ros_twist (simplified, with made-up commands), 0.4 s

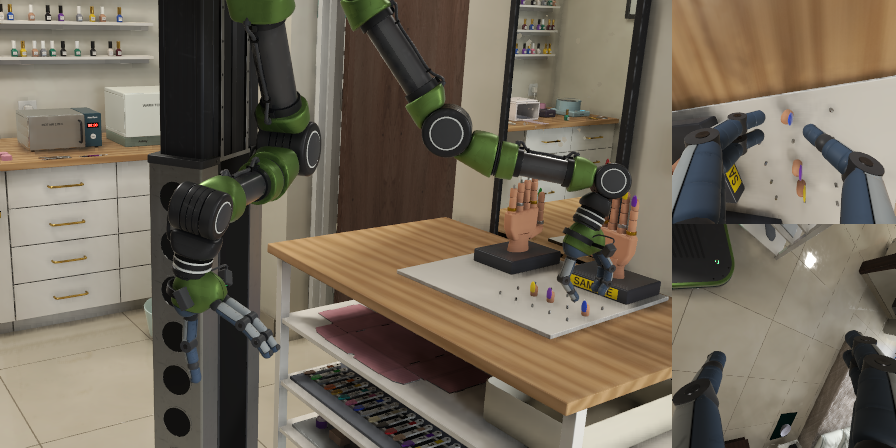R 142 -371 98, 50 0 -87, 87 0 50, 126, tips 0 -75 146, 12 74 147, -12 74 147. L 599 323 66, 15 14 -98, -72 -66 -21, 41, tips 0 30 145, 12 -29 146, -12 -29 146. Base. Camera 708 -1375 637, -36 89 -27, 92 38 4

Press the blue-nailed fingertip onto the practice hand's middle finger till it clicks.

right_twist: {linear: {x: 0.000, y: 0.000, z: 0.000}, angular: {x: 0.00, y: 0.00, z: 0.00}}
right_gripper: {position: 0.126}
right_thumb: {thumb_x: 0.000, thumb_y: 0.000, thumb_z: 0.000}
right_index: {index_x: 0.000, index_y: 0.000, index_z: 0.000}
right_middle: {middle_x: 0.000, middle_y: 0.000, middle_z: 0.000}
left_twist: {linear: {x: -0.001, y: 0.003, z: -0.063}, angular: {x: 0.00, y: 0.00, z: 0.02}}
left_gripper: {position: 0.031}
left_thumb: {thumb_x: 0.000, thumb_y: -0.011, thumb_z: 0.000}
left_index: {index_x: 0.000, index_y: 0.014, index_z: 0.000}
left_middle: {middle_x: 0.000, middle_y: 0.011, middle_z: 0.000}
cmd_vel: {linear: {x: 0.000, y: 0.000}, angular: {z: 0.000}}
